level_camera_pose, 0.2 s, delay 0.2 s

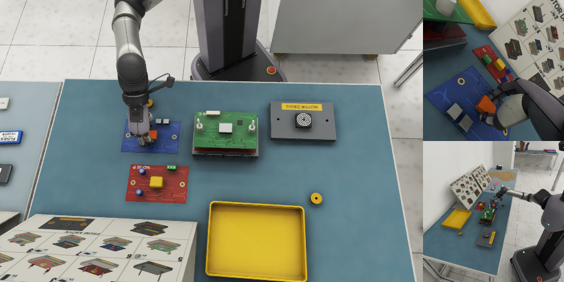R -207 760 319, 0 100 0, -5 0 -100, 21, tips 13 21 104, 20 55 106, 5 55 106, -9 36 47. Base. Camera 775, -4 93 36, 100 5 0
R448690330500600500495500400021t500500500i500500500m500500500r500500500 B500500500

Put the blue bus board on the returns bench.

R448690330500600500495500400031t500494500i500505500m500506500
